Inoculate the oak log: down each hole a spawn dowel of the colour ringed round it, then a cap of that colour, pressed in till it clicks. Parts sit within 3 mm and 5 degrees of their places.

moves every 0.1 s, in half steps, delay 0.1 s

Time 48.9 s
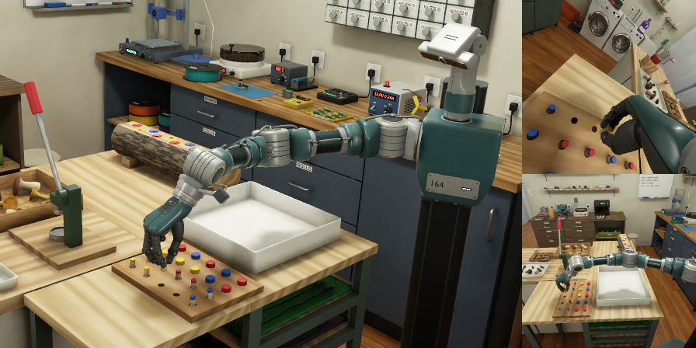C520 R461681603500600500420500440004t515537624i524554625m506557625r490540559l479540554e519642690

R511474622501490498500t501507498i499497499m500496498l500501498
R513476620501490498500t501508498i499496499r499501498l500501498
R512478618501490498500m500495498
R513478620501488498500
R513478620501488498500r500501499
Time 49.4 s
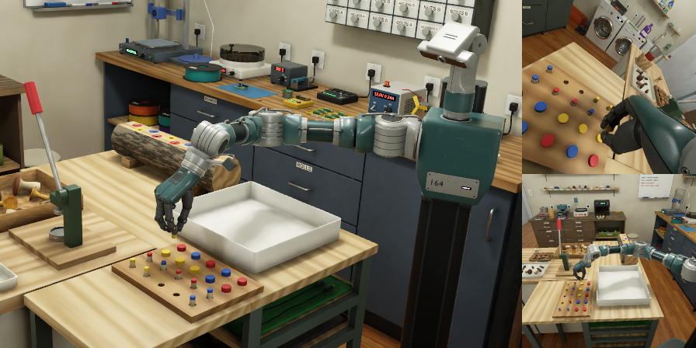C520 R464675633499600500425500434003t515537624i524554625m506557625r490542557l478542551e515640722

R513476620500490500500
R511478620501490498500
R511478620501488498500e536486600
R512478618501488498500t501507498
R512478618500490500500t501508498i499496498
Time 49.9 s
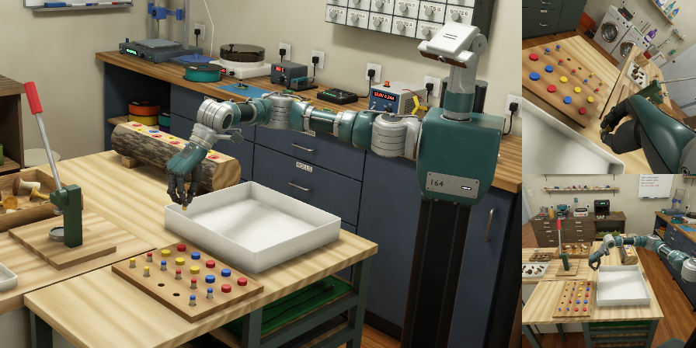C520 R466670664499600500432500426003t515537624i524554625m506556625r490542556l478542551e522635750

R511480620501490498500
R511480620501490498500t500505499i499498499m500497499r500501500
R512480618501490498500e555500570
R512480618500490500500r500500501e551510561
R512482618500488500500l501500501
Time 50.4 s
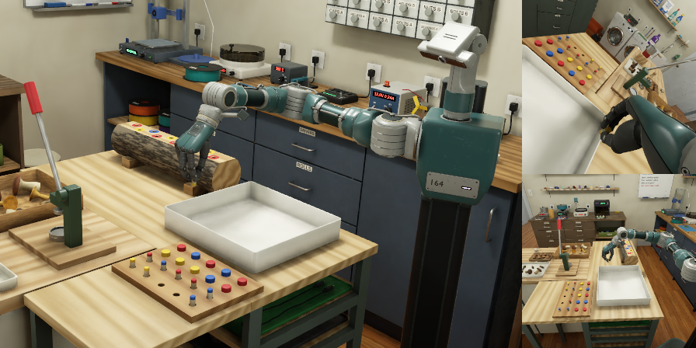C520 R469665694500600500439500421004t515537624i524554625m506557625r490543556l478542551e536633771

R512482618501488498500
R512484618501490498500
R510482617500490500500
R510484617500490500500
R510486617500490500500
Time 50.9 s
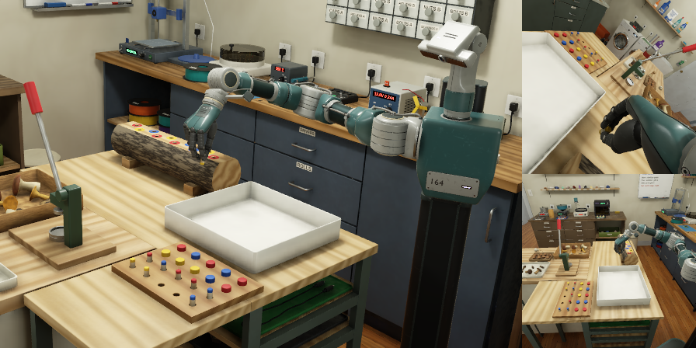C520 R472661725499600500447499415004t515537624i524554625m506557625r490543557l479542552e550635784

R510488615502490499500
R512492610502488499500
R511496599501488498500
R507504575500490500500m500496498
R505508547502490501500t501506498i499497499
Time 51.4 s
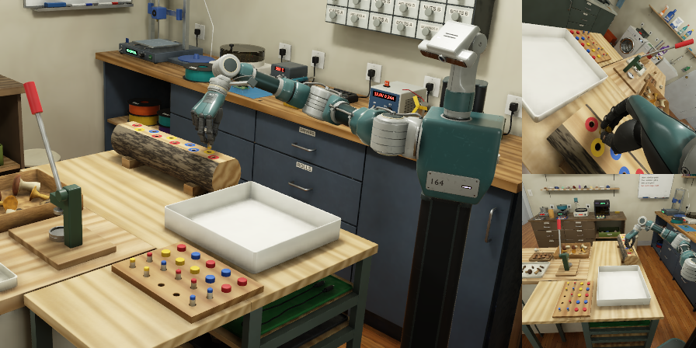C520 R474659753500600500455500411004t515537624i524554625m506557625r490543557l479542552e558637789

R505508520
R503502505
hold
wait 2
R501500496
R500500494
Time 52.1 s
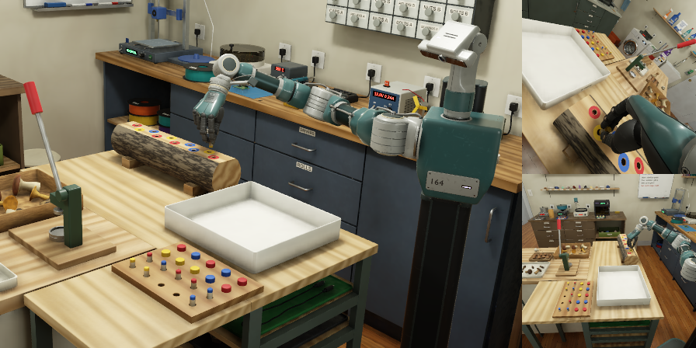C520 R475661758500600500458500409003t515537624i523554625m507556625r490543557l479542552e558638790

R498500493
hold
hold
hold
R501506498
R501512498
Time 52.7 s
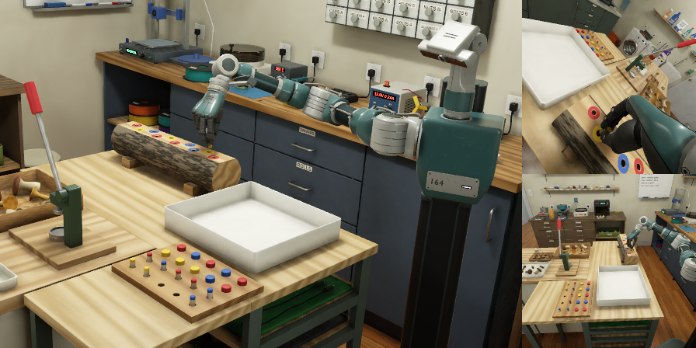C520 R474661757500600501458500409003t515537624i523554625m507556625r490543557l479542552e558638789

R501516498
R501514498
R501514498
R503512497
R503508497
